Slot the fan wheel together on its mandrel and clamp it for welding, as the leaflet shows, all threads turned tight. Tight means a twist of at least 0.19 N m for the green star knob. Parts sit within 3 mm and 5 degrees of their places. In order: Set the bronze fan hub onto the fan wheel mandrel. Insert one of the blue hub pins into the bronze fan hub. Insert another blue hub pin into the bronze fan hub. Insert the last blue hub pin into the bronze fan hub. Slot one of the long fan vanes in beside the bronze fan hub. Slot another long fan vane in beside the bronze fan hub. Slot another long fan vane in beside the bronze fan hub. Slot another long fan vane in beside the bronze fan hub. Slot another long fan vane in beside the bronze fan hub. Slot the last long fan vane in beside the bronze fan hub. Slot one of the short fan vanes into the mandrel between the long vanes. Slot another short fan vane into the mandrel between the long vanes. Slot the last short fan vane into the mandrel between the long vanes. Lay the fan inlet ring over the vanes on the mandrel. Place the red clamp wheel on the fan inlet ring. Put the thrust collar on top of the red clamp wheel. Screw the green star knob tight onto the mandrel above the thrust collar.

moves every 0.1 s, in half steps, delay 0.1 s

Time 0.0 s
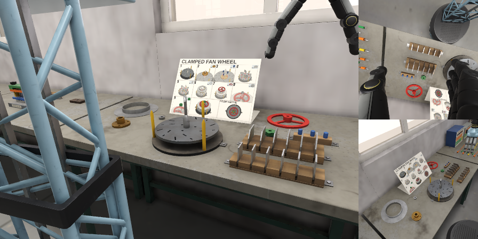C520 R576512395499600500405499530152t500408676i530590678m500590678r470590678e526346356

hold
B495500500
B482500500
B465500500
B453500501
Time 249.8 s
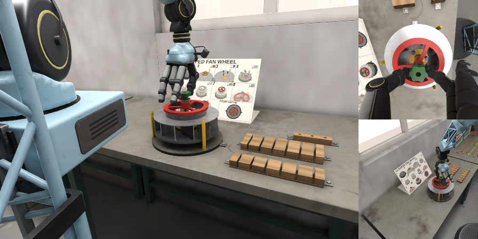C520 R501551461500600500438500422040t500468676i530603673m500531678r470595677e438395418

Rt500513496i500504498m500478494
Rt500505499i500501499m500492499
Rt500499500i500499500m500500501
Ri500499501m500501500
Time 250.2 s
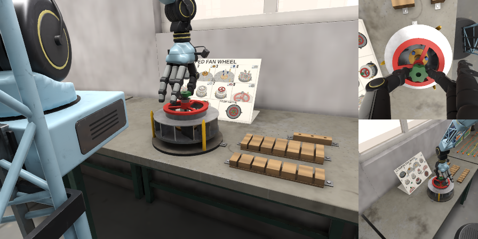C520 R501551461500600500438500422042t500467676i530604673m500532678r470595677e438395418

Rt500499500
Rt500499500m500500499
Rt500496500i500501499m500502499r500504498
Rt500492500i500508494m500505499r500512493
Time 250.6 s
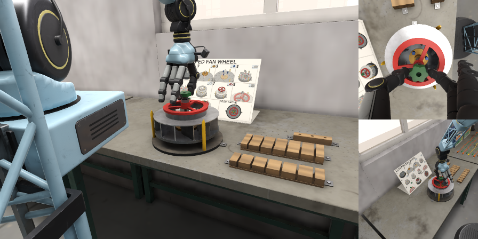C520 R501551461500600500437500422046t500465676i530603673m500535678r470595676e438395418

Rt500493500i500512492m500506500r500517491
Rt500496500i500514490m500504500r500516490
R501498498i500514490m500501500r500516489
R501488498i500507494r500511491
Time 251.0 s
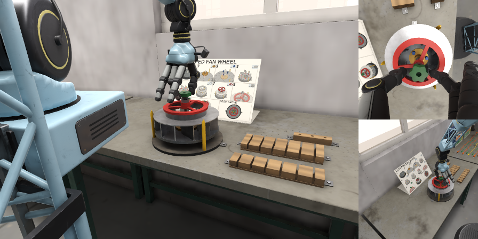C520 R501551461500600500437500422057t500459676i530616664m500539678r470613666e438395418

R500476500i500509492r500511492
R500454500i500505496
R500434500i500505496r500504497
R501420498i500504496e468474456
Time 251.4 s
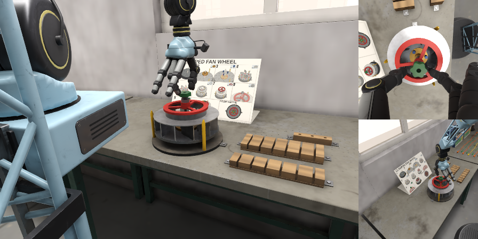C520 R501543461500600500437500422056t500459676i530623659m500539678r470624658e436391412

R498420499r500501499e461480463
R497438501e466488475
R500460500i500504496e478494487
R503482499r500503497e488498497
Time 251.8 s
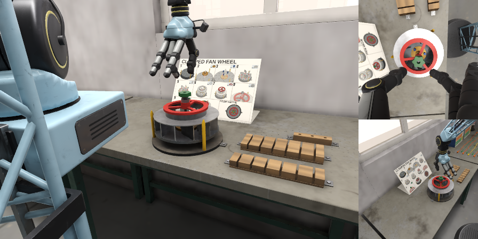C520 R501530461500600500437500422056t500459676i530621660m500539678r470622659e430388406

hold
Rr500504496
hold
hold
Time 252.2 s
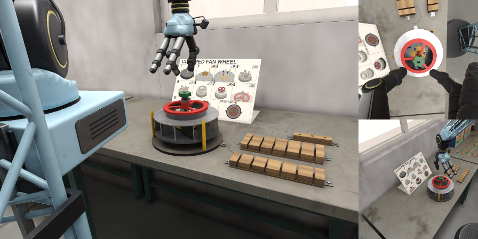C520 R501529461500600500437500422056t500459676i530621660m500539678r470622659e429388406

hold
Rr500504496
hold
hold
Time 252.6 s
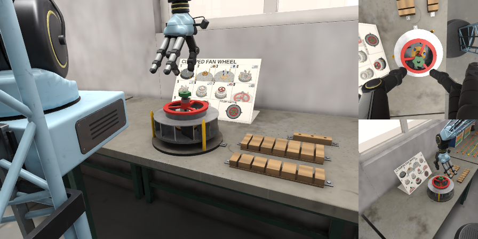C520 R501529461500600500437500422056t500459676i530621660m500539678r470622660e429388406

hold
hold
hold
hold
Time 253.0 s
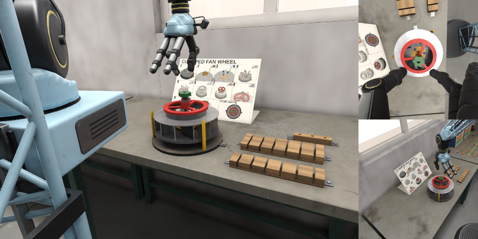C520 R501529461500600500437500422056t500459676i530621660m500539678r470622660e429388406

done
